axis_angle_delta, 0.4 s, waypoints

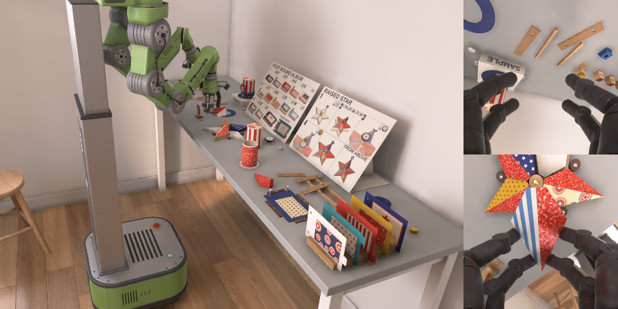R 409 31 105, 7 1 -100, -67 -74 -5, 42, tips 18 -30 146, 18 28 146, -18 13 146, -18 -13 146. L 495 383 184, 52 23 -82, -45 89 -4, 56, tips 18 36 147, 18 -36 147, -18 -35 147, -18 36 147. Base. Camera -256 -1632 763, 38 81 -44, 91 -41 4

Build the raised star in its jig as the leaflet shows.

right position: -0.7 0.3 -5.2; rotation: -0.35 0.52 0.78 6.4; gripper: 2.8; thumb: 0.0 0.9 -0.2; index: 0.0 -1.3 -0.3; middle: 0.0 -1.3 -0.5; ring: 0.0 1.3 -0.5
left position: 0.0 -0.1 0.0; gripper: 5.6; index: 0.0 0.0 0.0; middle: 0.0 0.1 0.0; ring: 0.0 0.0 0.0
base: 0.0 0.0 0.0
